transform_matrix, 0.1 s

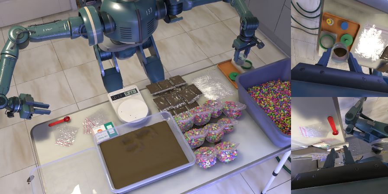R 298 -521 108, 2 80 -59, -100 3 0, 27. L 369 461 119, -1 0 -100, 7 -100 0, 51. Base. Camera 1314 -442 1233, -61 24 -76, 39 92 -2
right matrix: -0.011 -1.000 0.023 0.298 -0.594 0.026 0.804 -0.521 -0.804 -0.005 -0.594 0.108; gripper: 0.027
left matrix: 0.998 0.069 -0.008 0.369 0.068 -0.998 -0.002 0.461 -0.008 0.001 -1.000 0.119; gripper: 0.051
base: 0.000 0.000 0.000

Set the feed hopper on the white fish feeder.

right matrix: -0.011 -1.000 0.023 0.298 -0.595 0.025 0.803 -0.521 -0.804 -0.005 -0.595 0.107
left matrix: 0.995 0.095 -0.010 0.367 0.095 -0.995 0.006 0.501 -0.009 -0.007 -1.000 0.118; gripper: 0.047
